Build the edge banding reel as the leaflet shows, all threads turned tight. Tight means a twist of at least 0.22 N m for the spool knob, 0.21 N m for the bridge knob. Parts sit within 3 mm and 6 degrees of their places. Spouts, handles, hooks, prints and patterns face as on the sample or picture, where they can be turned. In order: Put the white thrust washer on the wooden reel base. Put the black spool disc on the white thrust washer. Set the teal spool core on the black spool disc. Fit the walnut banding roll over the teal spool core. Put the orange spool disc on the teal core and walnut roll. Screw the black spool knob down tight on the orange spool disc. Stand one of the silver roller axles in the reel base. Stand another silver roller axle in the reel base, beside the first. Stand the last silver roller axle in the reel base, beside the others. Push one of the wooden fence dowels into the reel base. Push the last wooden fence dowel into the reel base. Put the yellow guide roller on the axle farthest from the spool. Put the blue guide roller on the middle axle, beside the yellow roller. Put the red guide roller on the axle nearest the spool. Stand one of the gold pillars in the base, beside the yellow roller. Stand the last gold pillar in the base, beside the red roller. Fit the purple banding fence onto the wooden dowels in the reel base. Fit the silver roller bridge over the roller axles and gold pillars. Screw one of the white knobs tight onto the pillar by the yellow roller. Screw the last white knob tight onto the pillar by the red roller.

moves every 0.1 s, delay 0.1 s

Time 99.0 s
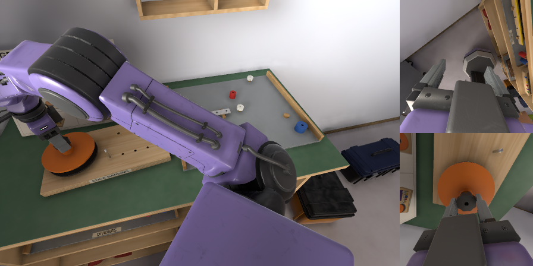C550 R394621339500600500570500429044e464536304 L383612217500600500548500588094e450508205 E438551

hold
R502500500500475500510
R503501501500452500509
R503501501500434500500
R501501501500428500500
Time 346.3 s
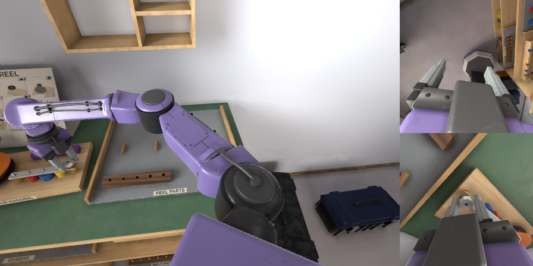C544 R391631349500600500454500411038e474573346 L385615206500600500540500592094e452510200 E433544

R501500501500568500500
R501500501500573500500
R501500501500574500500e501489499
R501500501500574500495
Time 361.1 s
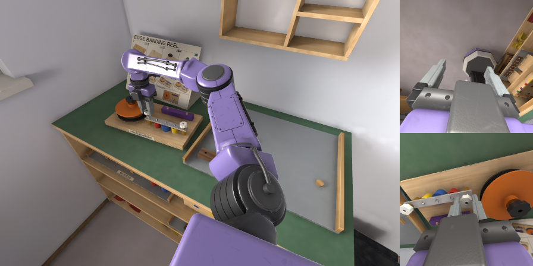C544 R446626413500600500409500542028e511564361 L385614206500600500540500592094e452510200 E433544

R500505500
R500505500
R500505500
R500506500
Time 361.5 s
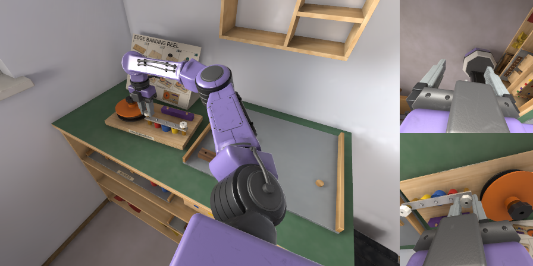C544 R446628413500600500409500542028e511565361 L385614206500600500540500592094e452510200 E433544

R500506500
R500505499
hold
R500500500
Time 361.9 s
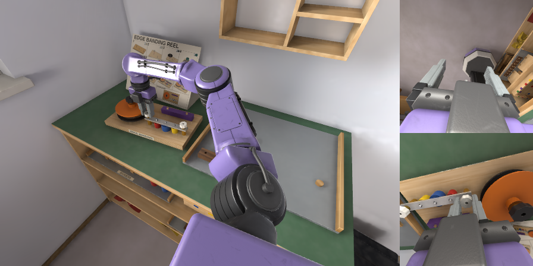C544 R445629413500600500409500542028e510565361 L385614206500600500540500592094e452510200 E433544

hold
hold
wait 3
R500500499500523500500
R500501499500547500500
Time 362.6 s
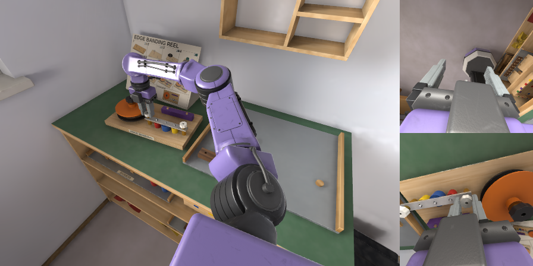C544 R446629413500600500409500542028e511565361 L385614206500600500540500592094e452510200 E433544

R500501499500565500500
R500501499500571500500
R501502499500573500500e500495499
R501502499500573500500
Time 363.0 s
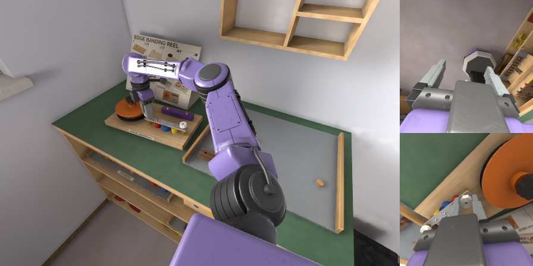C544 R446629413500600500449500586028e510563360 L385614206500600500540500592094e452510200 E433544

R500502499500574500500
R500502499500574500500
R500502499500574500500e498493498
R500502500500574500500
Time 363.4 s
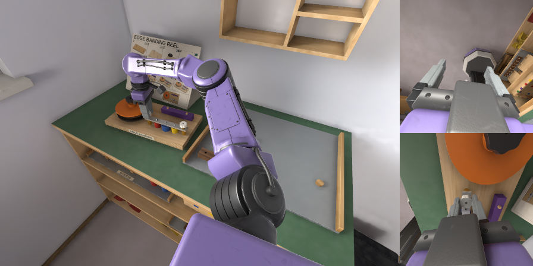C544 R446629413500600500530500595028e509560360 L385614206500600500540500592094e452510200 E433544

R500502500500574500500
R500502500500574500500
R501502500500574500500e496491497
R501502500500574500500
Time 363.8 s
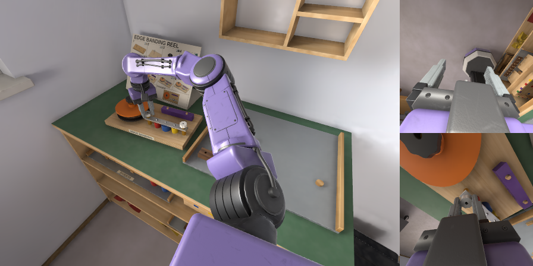C544 R446629413500600500591500542028e508558359 L385614206500600500540500592094e452510200 E433544

R501502500500574500500
R501502500500574500500e493491496
R501502500500574500500
R501502500500570500500
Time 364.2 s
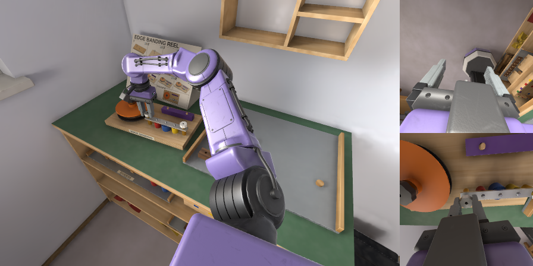C544 R445629412500600500592500461028e506554357 L385614206500600500540500592094e452510200 E433544

R501502500500551500500
hold
R501502499500511500500
hold
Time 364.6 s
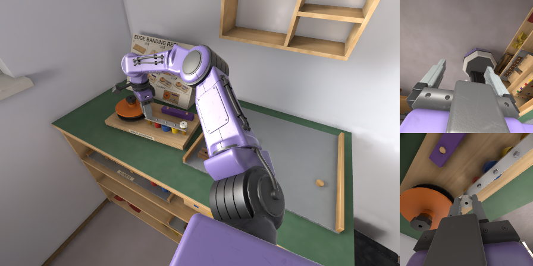C544 R445629413500600500551500414028e503552356 L385614206500600500540500592094e453510200 E433544

hold
hold
R500500500
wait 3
R502501499500476500510
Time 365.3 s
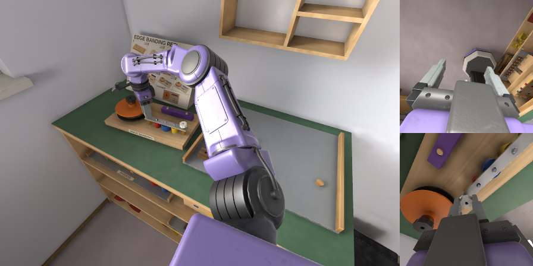C544 R445629412500600500548500412028e503551356 L385614206500600500540500592094e452510200 E433544

R503501499500453500509
R502501499500435500500
R501500500500429500500e510511506
R501501500500427500500
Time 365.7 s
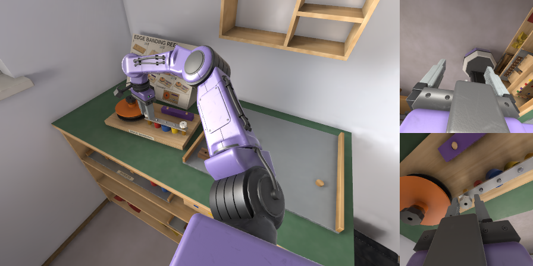C544 R446629412500600500579500438037e505553356 L385614206500600500540500592094e452510200 E433544

R501500501500427500500
R501500501500426500500e507512505
R501500501500426500500
R500500500500426500500
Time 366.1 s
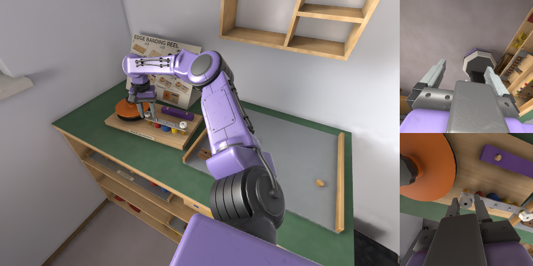C544 R446630412500600500599500516037e508556358 L385614206500600500540500592094e452510200 E433544

R500500500500427500500
R500499501500427500500e504510503
R500500501500426500500
R500500501500426500500
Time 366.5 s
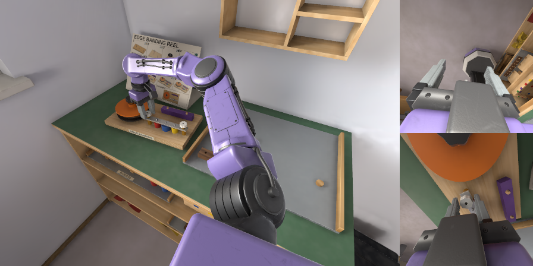C544 R446629412500600500554500584037e509559359 L385614206500600500540500592094e452510200 E433544

R500500500501426500500
R499500500500426500500
R499500500500426500500e503508501
R499500500500426500500
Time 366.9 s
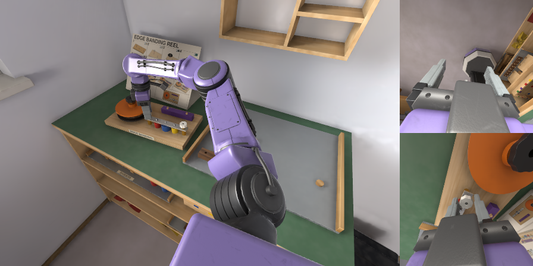C544 R446630413500600500474500596037e510562360 L385614206500600500540500592094e452510200 E433544

R499500500500426500500
R500500500500426500500
R499499500500426500500e502508501
R500500500500427500500
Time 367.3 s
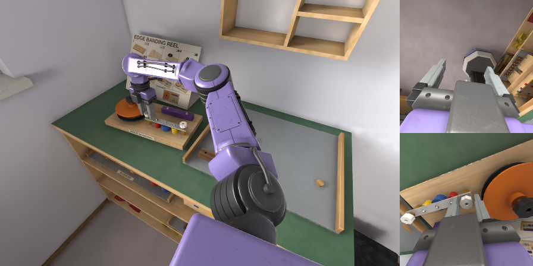C544 R446630413500600500411500545037e510564360 L385614206500600500540500592094e452510200 E433544

R499500499500427500500
R499500499500426500500
R500500499500434500500
R500500500500472500500
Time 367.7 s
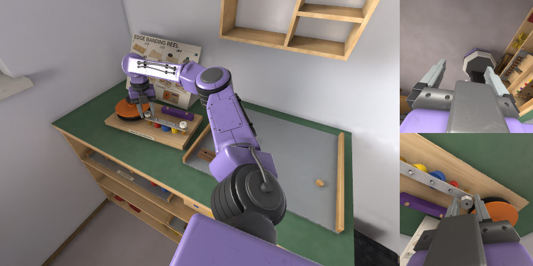C544 R445629413500600500407500464037e511566361 L385614206500600500540500592094e452510200 E433544

R500500500500517501487e503501500
R500500501500552501500
R500500500500567500500
R501500500500572500500
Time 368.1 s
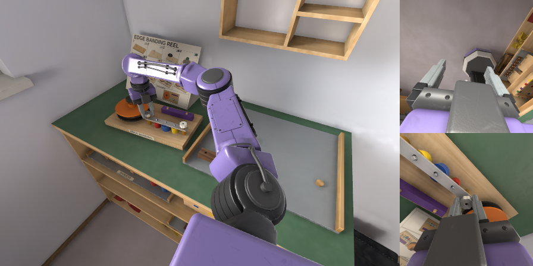C544 R445630413500600500409500459029e511567361 L385614206500600500540500592094e452510200 E433544

R501500500500574500495
R501500500500574500500e499494499
R501500500500572500500
R501500500500558500500
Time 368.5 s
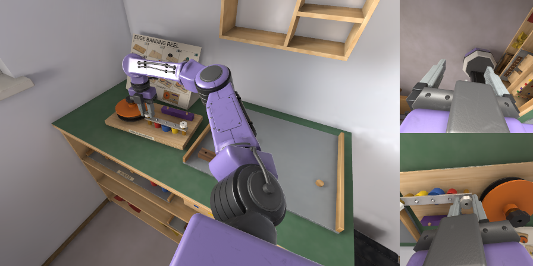C544 R446630413500600500408500539029e511565361 L385614206500600500540500592094e452510200 E433544

R501500500500544500500
R501500500500532500500
R501500500500527500500
R501500500500525500500e500499500
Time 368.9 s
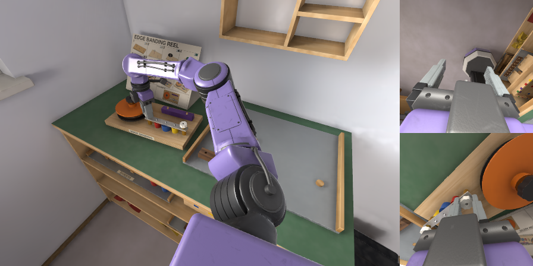C544 R446630413500600500444500583029e510563360 L385614206500600500540500592094e453510200 E433544

R501500500500527500500
R501500500500540500500
R502500500500555500500e498496500
R502500500500566500500
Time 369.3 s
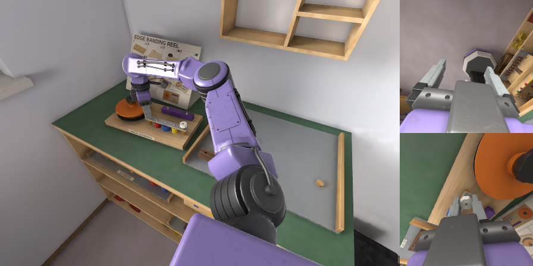C544 R446630413500600500474500597029e510562360 L385614206500600500540500592094e452510200 E433544

R502500500500569500500
R502500499500558500500
R502500499500543499500e500496498
R502500499500532499500
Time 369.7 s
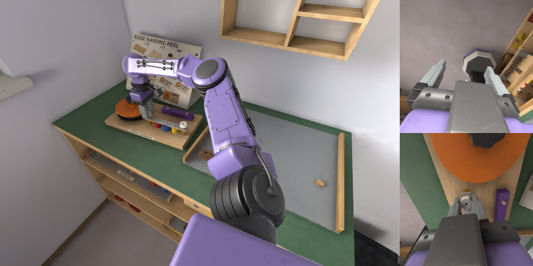C544 R446630413499600500545500589029e510560359 L385614206500600500540500592094e453510200 E433544

R502500499500527499500
R502500499500525500500
R502500499500527500500
R502500499500540500500
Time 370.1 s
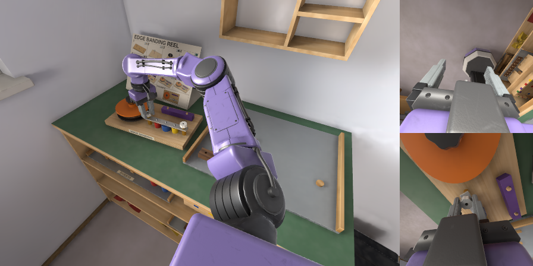C544 R446630413500600500573500569029e509559359 L385614206500600500540500592094e453510200 E433544

R502500499500555500500e496493498
R501500499500566500500
R501500499500568499500
R501500499499558500500e494493497
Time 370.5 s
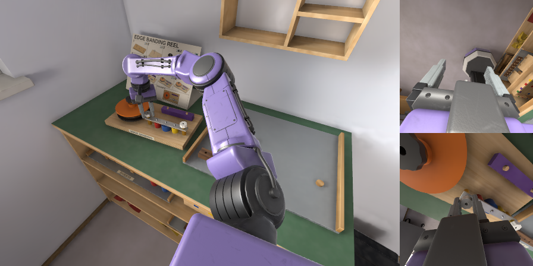C544 R446630412499600501598500521029e508557358 L385614206500600500540500592094e453510200 E433544

R501500499500543500500
R501500499500532500500
R502500499500527500500
R502500499500525500500
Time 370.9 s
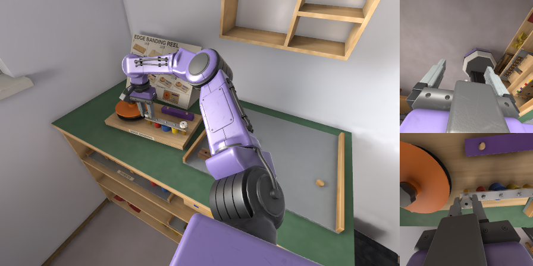C544 R446630412500600500594500466029e506554357 L385614206500600500540500592094e453510200 E433544

R502500499500527500500
R501500499500540500500e495496498
R501500499500551500500
R501500499500543500500
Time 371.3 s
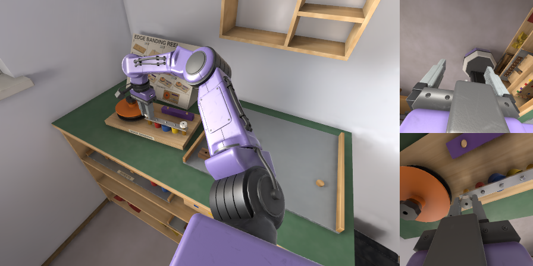C544 R446630412500600501578501437029e505553356 L385614206500600500540500592094e453510200 E433544

hold
R501500499500510500500
hold
hold
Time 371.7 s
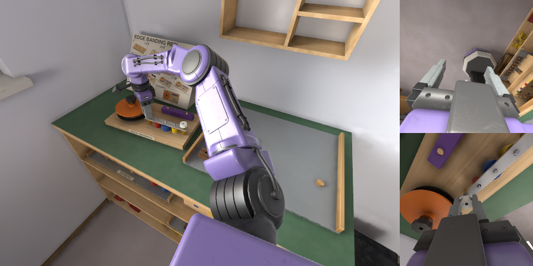C544 R445630412500600501549501413029e503551355 L385614206500600500540500592094e453510199 E433544

hold
R500499499
hold
hold
hold
R500499499500500500500
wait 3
R501500499500476500510
R502500499500453500509
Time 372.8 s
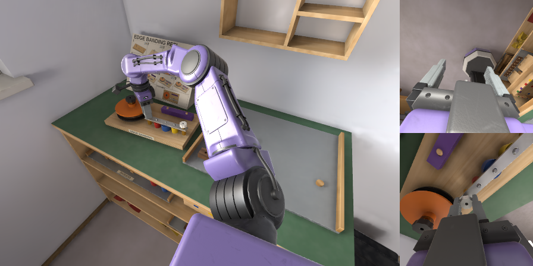C544 R445630412500600501548500412029e503551355 L385614206500600500540500592094e453510199 E433544

R502500499500435500500
R502500500500429500500e510511507
R501500500500427499500
R501500500500426500500
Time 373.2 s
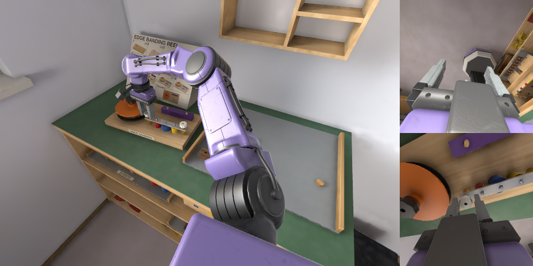C544 R446630412500600500589500455038e505553357 L385614206500600500540500592094e452510200 E433544

R501499500500426499500e507513506
R501500500500426500500
R500499501500427500500
R500500501500427500500
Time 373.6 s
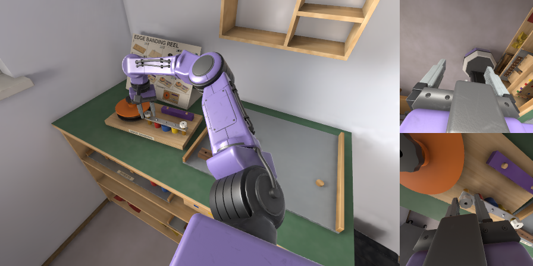C544 R446630412500600500593500537038e508557359 L385614206500600500540500592094e452510200 E433544

R500500501500426500500
R500500501500426499500e503510502
R500500501500426500500
R500500501500426500500
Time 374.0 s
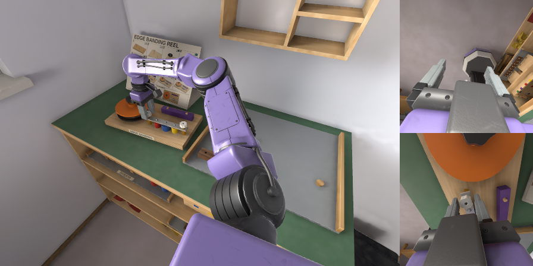C544 R446630413500600500535500594038e510560360 L385614206500600500540500592094e452510200 E433544

R500500501500426500500
R499499500500426500500
R499500499500426500500e502509502
R499500499500426500500
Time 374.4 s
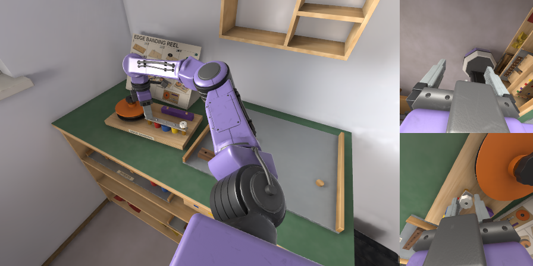C544 R446630413500600500454500589038e510563360 L385614206500600500540500592094e452510200 E433544

R499500500500427500500
R499500500500427500500
R499500500500426500500
R499499499500426500500
